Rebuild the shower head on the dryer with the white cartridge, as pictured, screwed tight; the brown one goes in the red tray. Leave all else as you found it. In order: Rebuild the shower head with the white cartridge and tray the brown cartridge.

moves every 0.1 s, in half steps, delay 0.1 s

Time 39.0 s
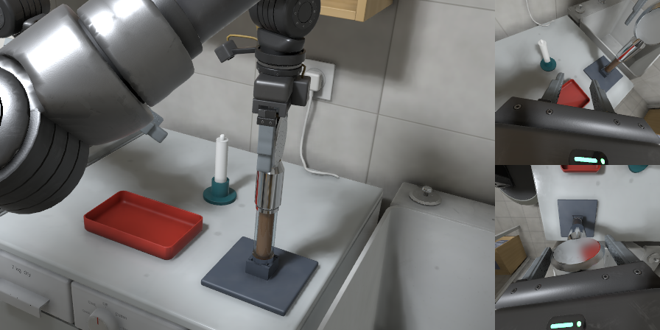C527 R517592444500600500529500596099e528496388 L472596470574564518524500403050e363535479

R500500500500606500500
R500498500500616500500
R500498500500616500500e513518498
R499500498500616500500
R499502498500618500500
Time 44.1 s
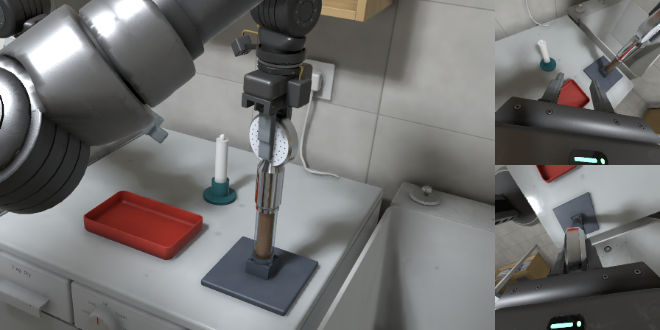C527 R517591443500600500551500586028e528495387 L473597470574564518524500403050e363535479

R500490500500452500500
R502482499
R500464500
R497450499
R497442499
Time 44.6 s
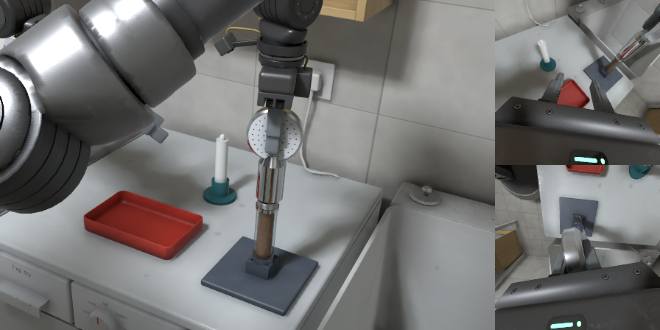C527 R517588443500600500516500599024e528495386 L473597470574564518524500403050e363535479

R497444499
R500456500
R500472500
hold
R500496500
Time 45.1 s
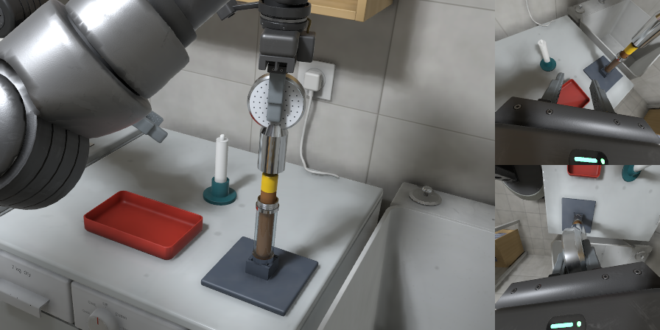C527 R517576443500600500516500599024e525488383 L472596470574564518524500403050e363535479

hold
hold
B500500499
B500500490
B500500473
B500500454
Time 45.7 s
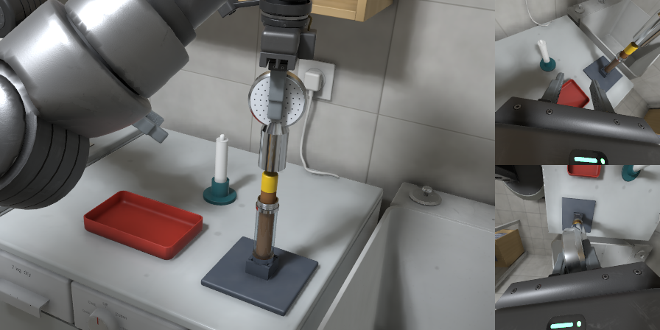C527 R518575443500600500517500599024e525488382 L473597470575564518523500403050e364535479

R506500494 L506500494 B500500442
R505500493 B500500437
B500500440
B500500450
B500500466
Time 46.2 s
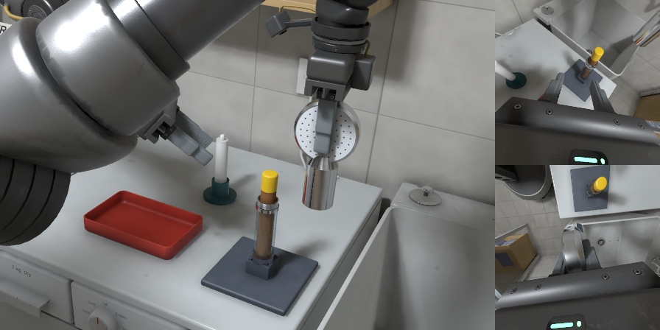C527 R532576418500600500534500594024e528488354 L493597453576564504505500400050e390535481

B500500485
R495498507 L494500505
hold
hold
hold
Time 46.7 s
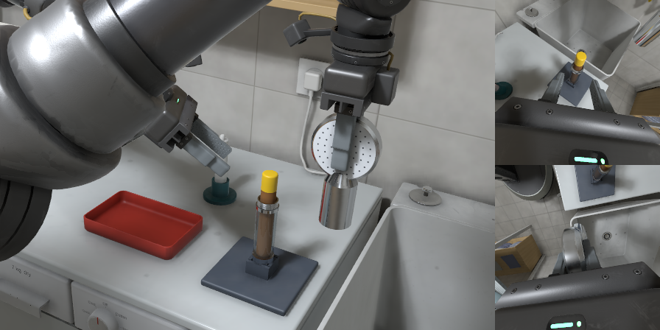C527 R536575407500600500542500591024e527488346 L500597444577564498497500400050e397535481

hold
R501500499
hold
hold
hold
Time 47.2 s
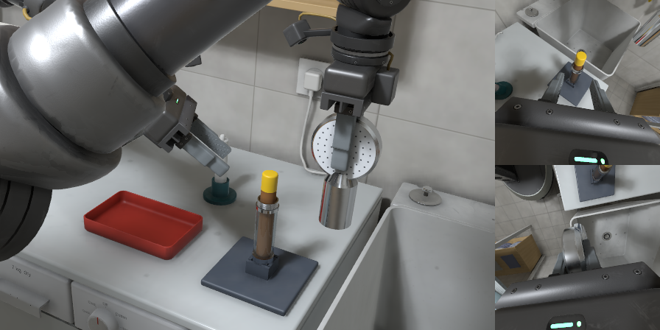C527 R536575407500600500541500591024e527488346 L500597444577564498497500400050e397535481

hold
L510500499
L523498499
L538498498
L548498497
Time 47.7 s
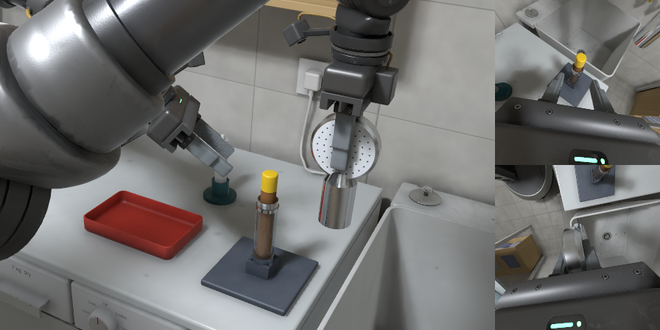C527 R536575407500600500541500591024e527488346 L502597444577564498497500400050e399536480

L543500497
L528498499
L513498499
L504498499
L501500499
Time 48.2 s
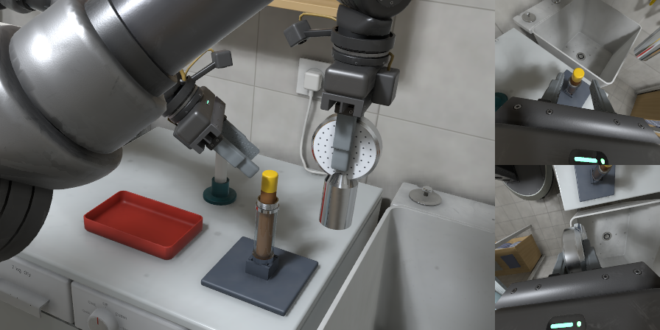C527 R536576407500600500541500591024e527488346 L511596444576564498497500400050e405537476

hold
hold
hold
hold
hold
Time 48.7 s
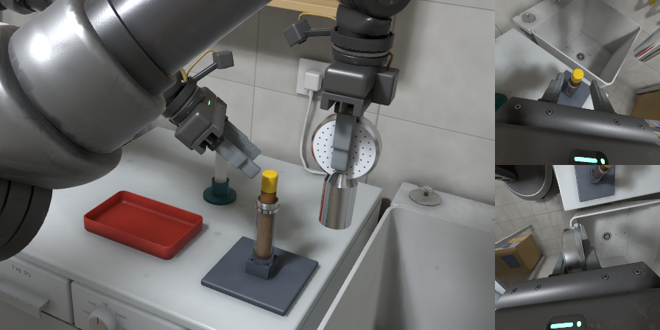C527 R536575407500600500541500591024e527488346 L511596444577564498497500400050e405537475

hold
L503502500
L508508501
L516516500
L523520499
L526524499
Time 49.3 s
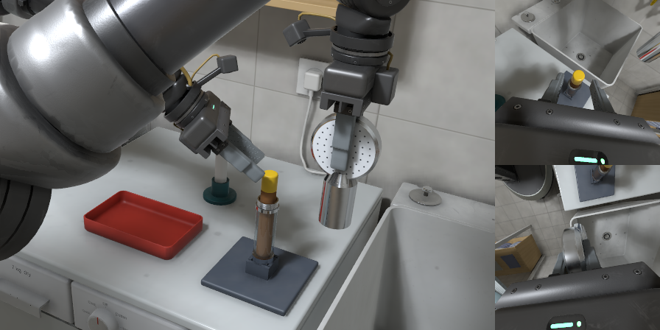C527 R536575407500600500541500591024e527488346 L514599444577564498497500400050e406538474

L524524497
L520518498
L513510499
hold
hold
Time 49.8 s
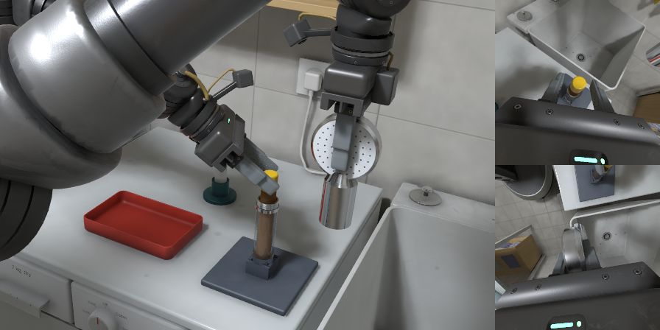C527 R536575407500600500541500591024e527488346 L519603444577564498497500400050e410542471

hold
L500500500500500500471
L500500500
hold
hold
hold
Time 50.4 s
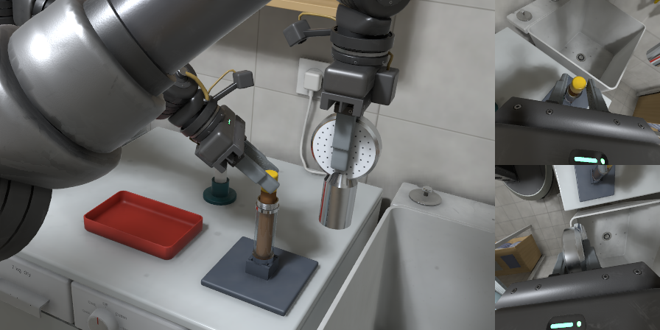C527 R536575407500600500541500591024e527488346 L519603444577564498497500400029e411543471

hold
hold
L500498500500500500497
hold
hold
L497500500
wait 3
L500496500
L500490500
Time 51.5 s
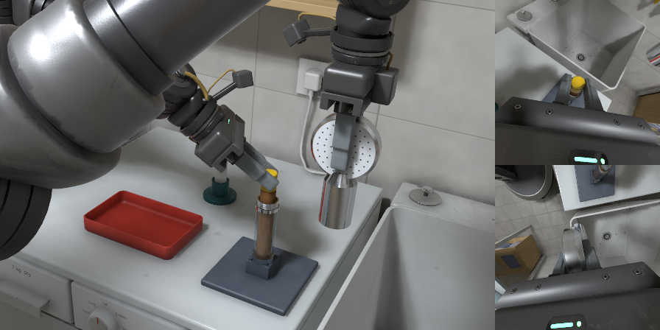C527 R536575407500600500541500591024e527488346 L519603444576564498497500400024e410543471

L500482500
L496478498
L488476495
L475478493
L451490487
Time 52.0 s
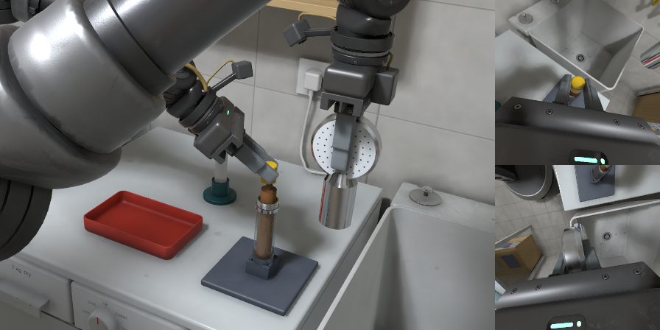C527 R536575407500600500541500591024e527488346 L518599443576564498497500400024e410540471

L433506482
L429528480
L437550484
L460578488e486546515
L481596493
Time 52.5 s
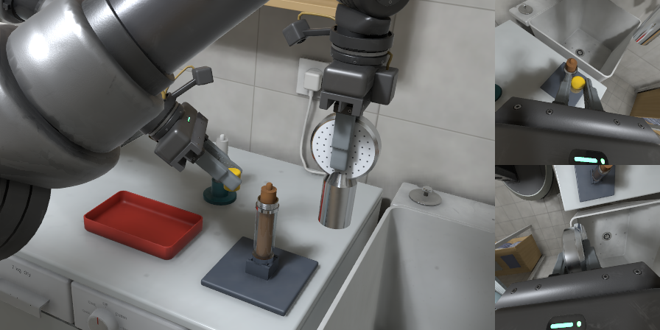C527 R536575407500600500541500591024e527488346 L505601439577564498497500400024e402541478

L493608495
L499608499
L499604501
L497594500
L497576500
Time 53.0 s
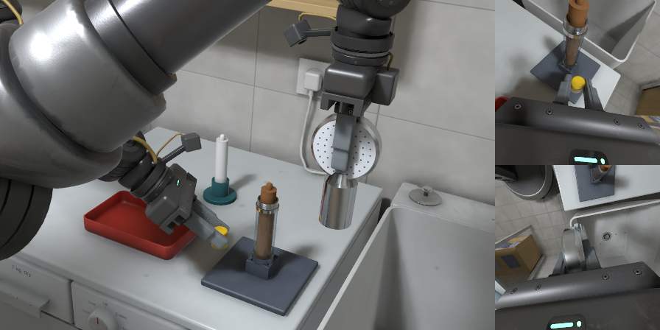C527 R536575407500600500541500591024e527488346 L501629438576564498497500400024e401560478

L499554499
L500528500
L500516500500500500521
hold
hold
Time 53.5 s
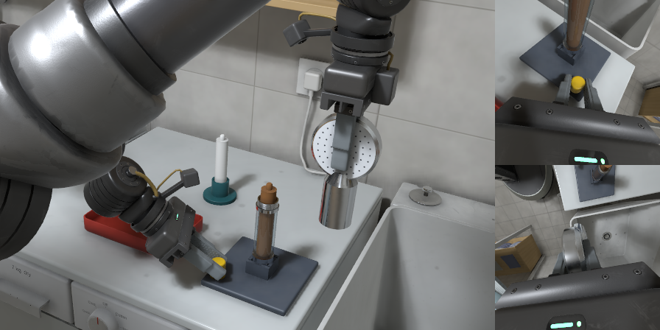C527 R536575407500600500541500591024e527488346 L501642438576564498497500400024e401570476

hold
hold
hold
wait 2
L499486501
L499470501e501474507
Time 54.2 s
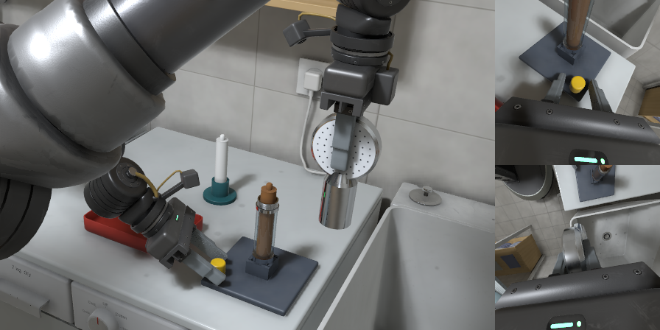C527 R536575407500600500541500591024e527488346 L501642438576564498497500400045e401570475

L500444500e504454510
L503422500e505442509
L508404503e504430510
L515396508500500500505e505426506
L522396510e510422502
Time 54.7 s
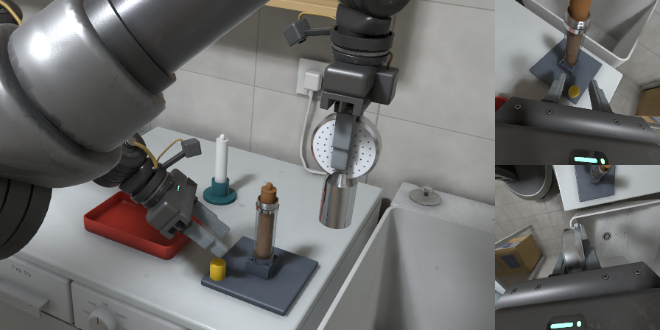C527 R536575407500600500541500591024e527488346 L501627439577564498497500400045e402558478

L529400514
L533416516
L534436518
L529462514
L521482511
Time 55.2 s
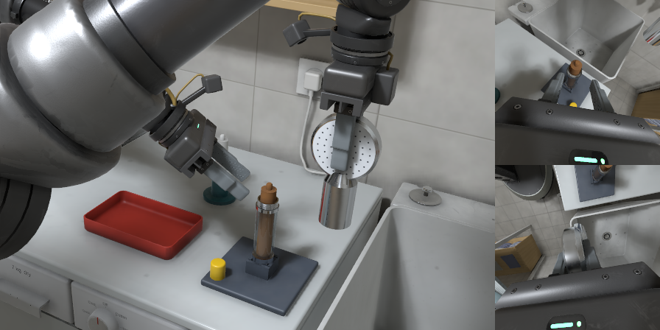C527 R536575407500600500541500591024e527488346 L509604442576564498497500400050e404542476

L511494506
hold
L501498499
hold
L500500500
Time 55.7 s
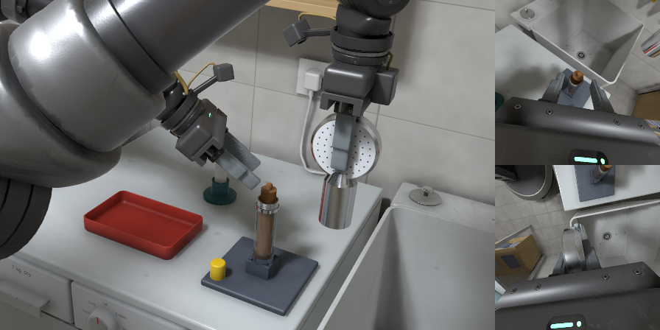C527 R536575407500600500541500591024e527488346 L512601444576564498497500400050e406541475

hold
hold
L503502500
L507508499
L516516497
L521522497
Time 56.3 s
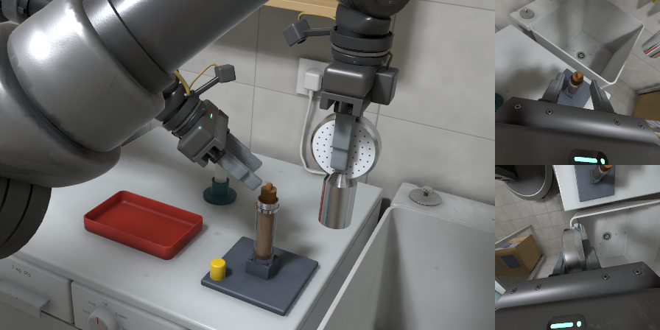C527 R536575407500600500541500591024e527488346 L513602444577564498497500400050e406541475

L524526497
L523524499
L517516498
L513510499
L506506500
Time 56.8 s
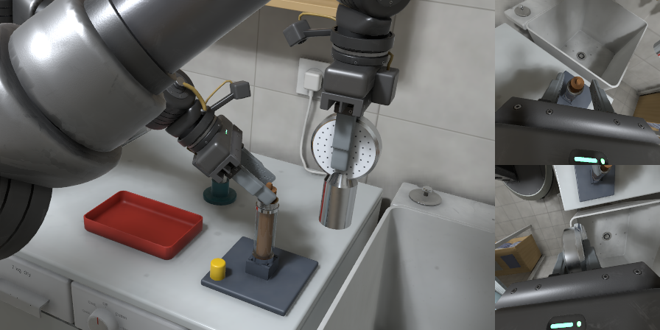C527 R536575407500600500541500591024e527488346 L518608443576564498497500400050e410546471

hold
hold
L499498499500500500470
hold
hold
hold
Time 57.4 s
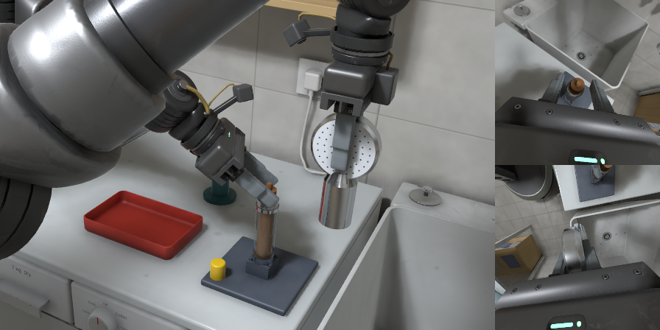C527 R536575407500600500541500591024e527488346 L519608443576564498497500400046e411546470

hold
hold
hold
L499500501500500500496
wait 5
L500494500
L500484500
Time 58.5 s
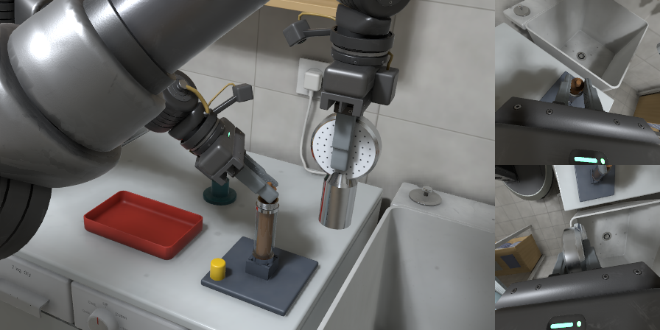C527 R536575407500600500541500591024e527488346 L519608443577564498497500400023e411546470

L500462500
L499442499
L499420499
L499406499
L500404500
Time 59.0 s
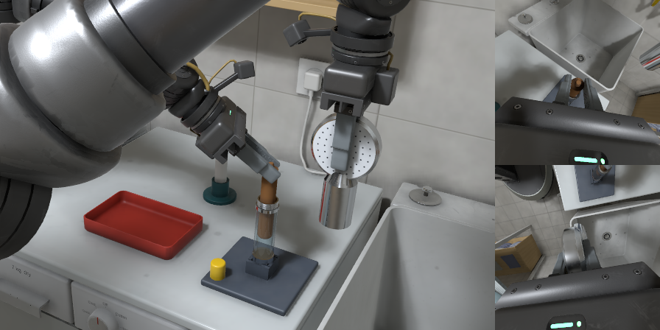C527 R536575407500600500541500591024e527488346 L519600443576564498497500400023e410539471

L499412501
L493430504496496501500
L484448509487492501500
L466472519473482503500
L449494530457472506500
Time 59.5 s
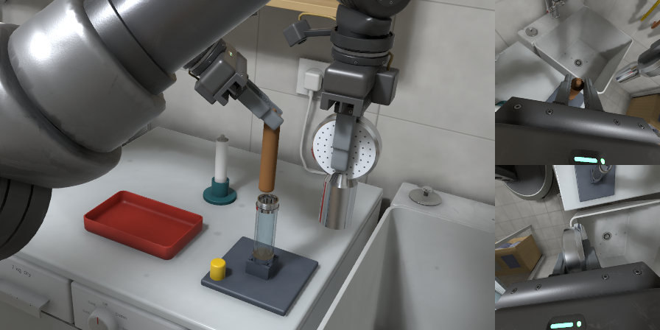C527 R536575407500600500541500591024e527488346 L518578444576565498499498400023e408526470

L430514541443462511500e443530556
L419524548434456513500e431538561
L415528549431452516500
L415530549432452517500
L418536546434450519500
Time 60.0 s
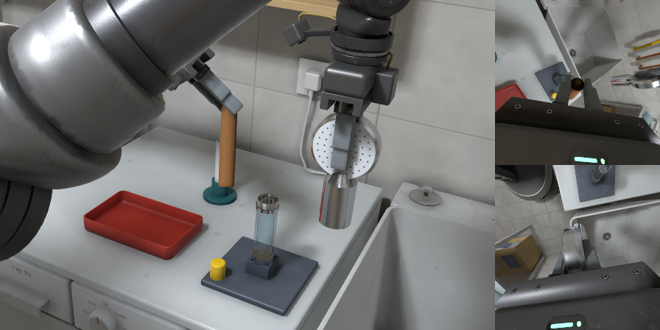C527 R536575407500600500541500591024e527488346 L500580454573568490534451420023e392534484

L424546544434450522500
L430556538435448523500
L436566536436448525500
L439576533439446528500
L443578532442446528500
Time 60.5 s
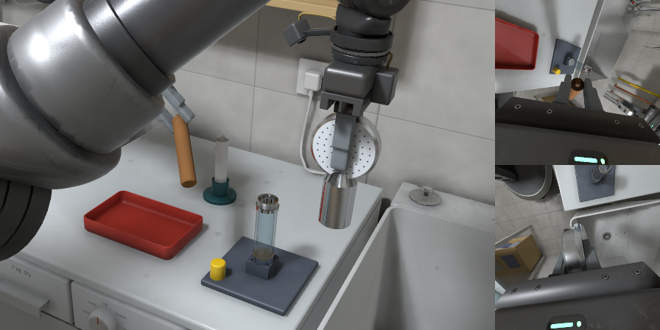C527 R536575407500600500541500591024e527488346 L481592465567571480569430482023e375550493

L443578532440444529500
L441578533442444531500
L441578533444444531500
L443580532447444531500e457546500
L446578529451446533500
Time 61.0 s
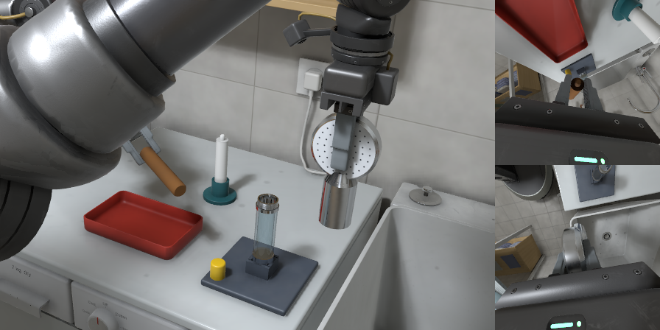C527 R536575407500600500541500591024e527488346 L466613473560575473575459551023e363565495

L450576528457450530500
L462570520467462524500
L472562514478474517500
L487544506488486508500
L494528502
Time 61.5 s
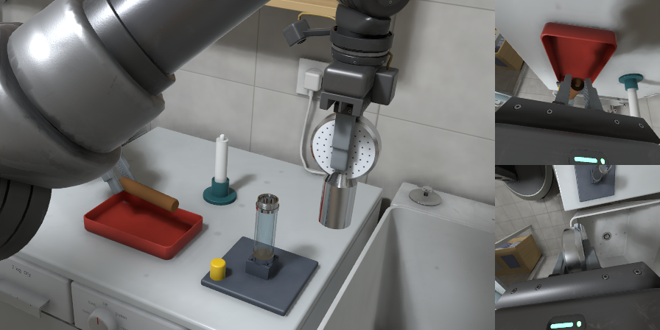C527 R536575407500600500541500591024e527488346 L454631479554578468553498585023e356575494

L500510500500498500500
hold
hold
L500500500
hold
L500506500
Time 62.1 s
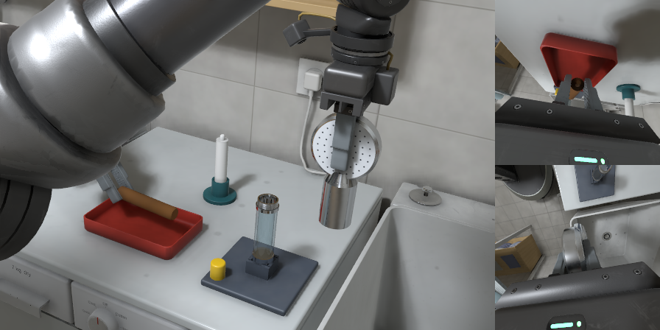C527 R536575407500600500541500591024e527488346 L454635479554578468551500586023e356578493

L499514499
L500526497
L501534499
L501538499
L499534499
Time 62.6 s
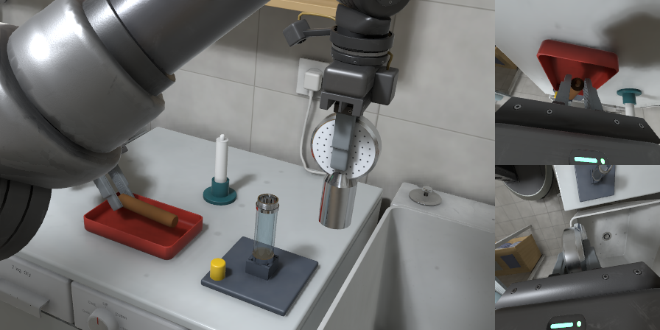C527 R536575407500600500541500591024e527488346 L454640479554578468551500586023e356580492

L500520500
L500510500500500500519
hold
L499502499
hold
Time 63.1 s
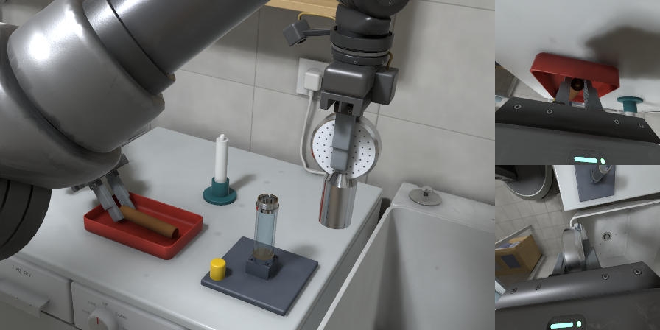C527 R536575407500600500541500591024e527488346 L454645479554578468551500586029e357583491

hold
hold
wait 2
L499490501
L499478501500500500508
L500458500501500499500
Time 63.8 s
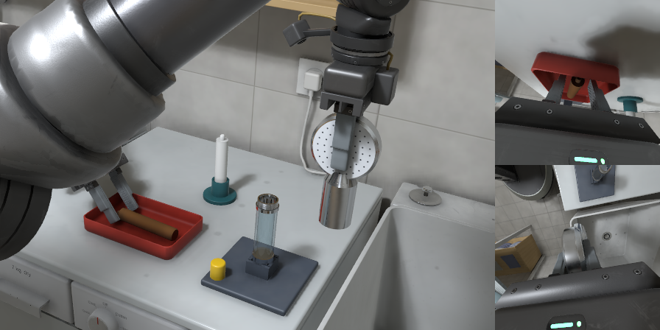C527 R536575407500600500541500591024e527488346 L454644479554578468551500586042e357583491

L503442500503502497500
L507436505510510494500
L514440506521518487500
L523452511534526478500
L529464517546534473500
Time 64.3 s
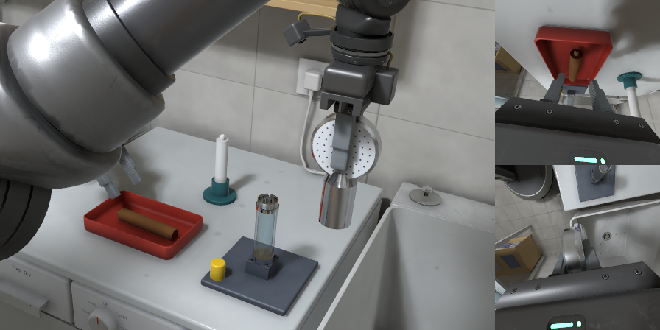C527 R536575407500600500541500591024e527488346 L456630480556578472558487581050e356576493

L534472520555540472500e501476507
L536474522562542474500
L536474522567542476500
L537474521568540480500
L537474521570540486500
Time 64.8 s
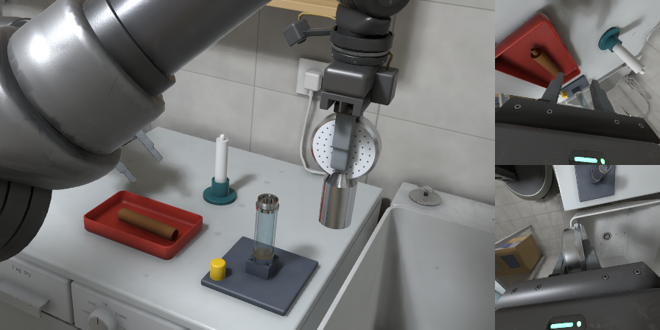C527 R536575407500600500541500591024e527488346 L465623486567574490572440536050e357570495

L537474523573540489500
L537474523574538496500
L536476522575536500500
L536474519575536506500e543454497
L536476522574534512500
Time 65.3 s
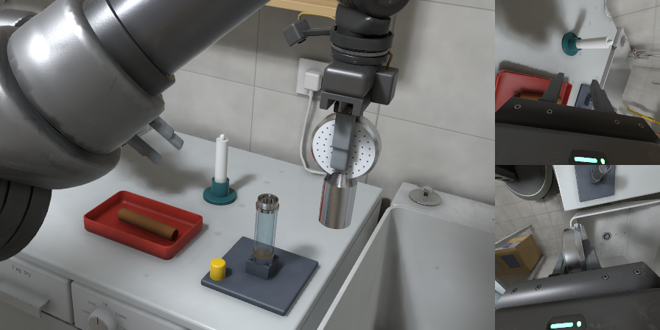C527 R536575407500600500541500591024e527488346 L474617492570570514570436468050e364563495

L534474523576534516500
L536476522574532520500
L540478526565528522500
L544484528554522522500
L548492530537516518500
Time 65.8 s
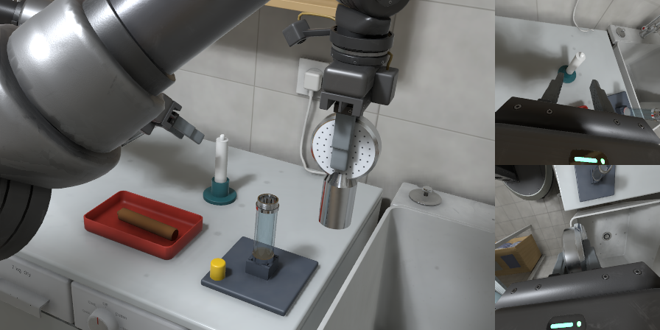C527 R536575407500600500541500591024e527488346 L483611497566566536561479424050e378551492

L549500531521510511500
L538504525510504505500
L523504517
L511502509
L504502504
